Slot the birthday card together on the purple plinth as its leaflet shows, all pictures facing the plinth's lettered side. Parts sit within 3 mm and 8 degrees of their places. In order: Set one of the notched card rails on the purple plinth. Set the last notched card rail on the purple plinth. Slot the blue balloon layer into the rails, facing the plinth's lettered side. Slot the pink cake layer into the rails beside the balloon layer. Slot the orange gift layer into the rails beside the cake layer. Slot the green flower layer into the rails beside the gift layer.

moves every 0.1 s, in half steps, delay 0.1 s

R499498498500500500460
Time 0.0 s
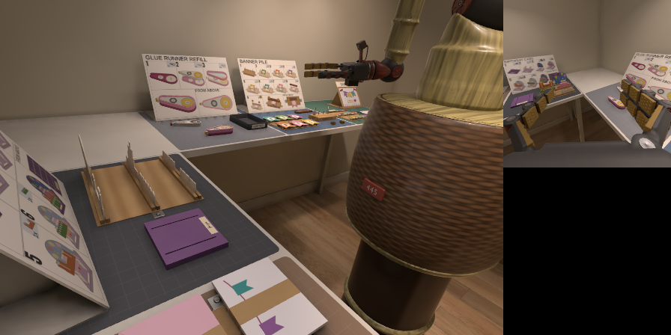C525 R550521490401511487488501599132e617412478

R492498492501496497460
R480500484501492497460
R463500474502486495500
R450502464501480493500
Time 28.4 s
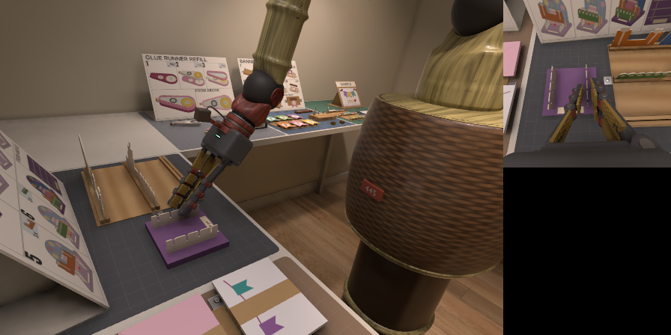C525 R473576370450580466443499582016e541420396

R496438502505484491500
R489450505511470485500
R478462509515458485500
R475470513512448488500
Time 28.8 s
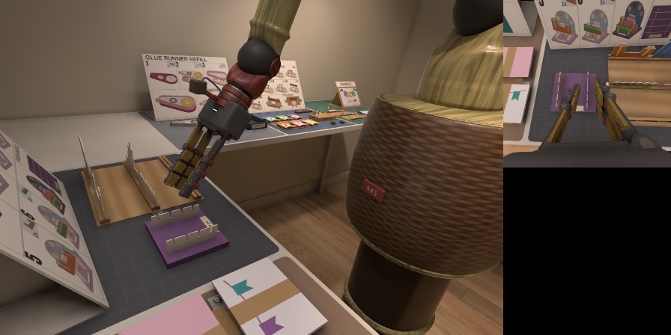C525 R472565370460584464432499573030e538409397

R476474514511442491500
R476476516510436492500
R474474515508432494500
R473478518507426497500
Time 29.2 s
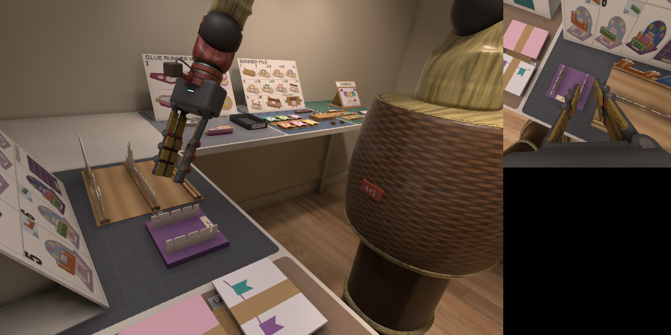C525 R466560373481589458408499540030e529406402

R471478519508422499500
R471478519506420500500
R470478517506422500500
R468480518504422500500
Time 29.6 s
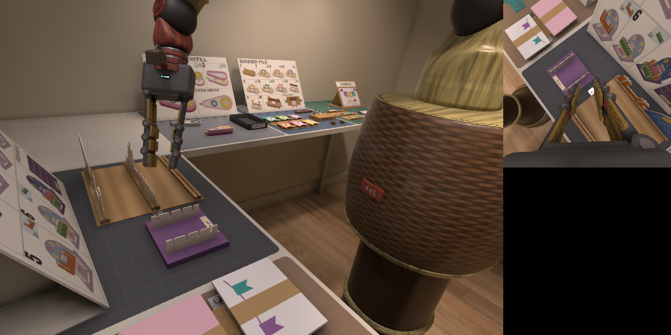C525 R459556377505591458401499488030e522412403

R468482516503422503500
R468482516503420503500
R470482517503422501500
R468482518503422501500
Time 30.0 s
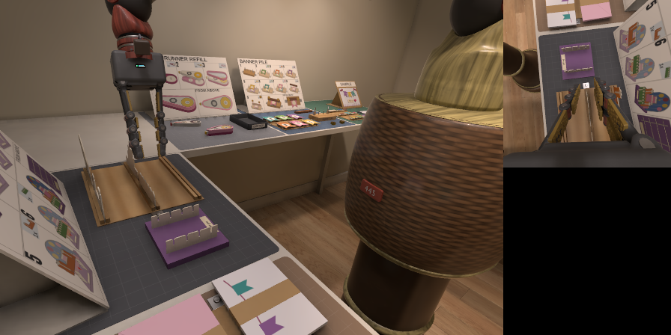C525 R452553380524592469422499438030e515421401

R468484518500422500500
R468484516500422500500
R468486518500422500500
R466486518501422502500
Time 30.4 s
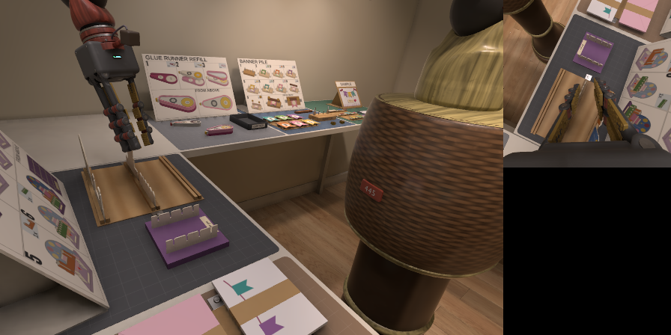C525 R445550384537592486465500406030e509432396

R468488518500422500500
R468488518502422499500
R468488516501422497500
R466488517502422499500
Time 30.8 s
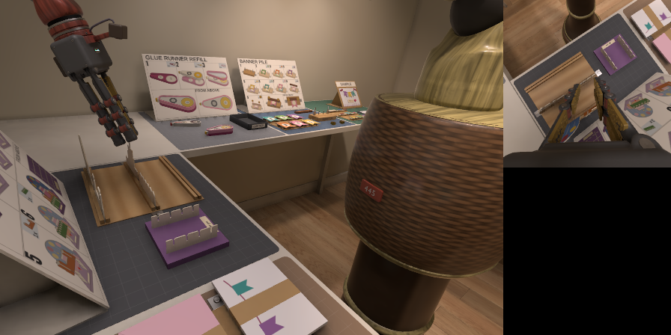C525 R437548388540591507519499402030e506441391

R466490518504422498500
R466490518504420498500
R466492518505420496500
R464492517506420498500
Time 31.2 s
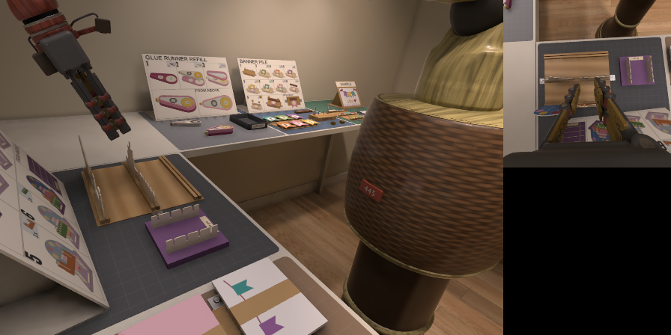C525 R430547392532590528568499426030e505444385

R464494517506422498500
R464494517508422499500
R466498517508422499500
R464498517511422500500
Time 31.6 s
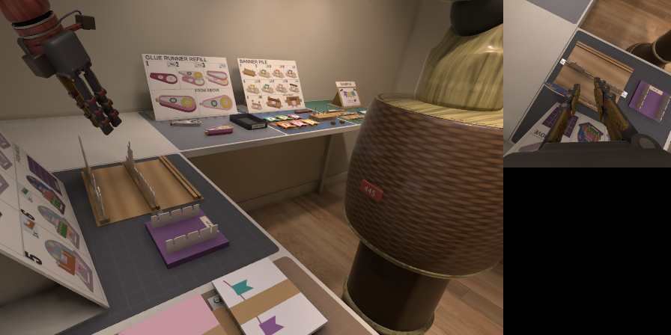C525 R422546396514588545596499472030e508440381

R464500517512422502500
R464506517515422505500
R464510517518424508500
R468520516524432512500
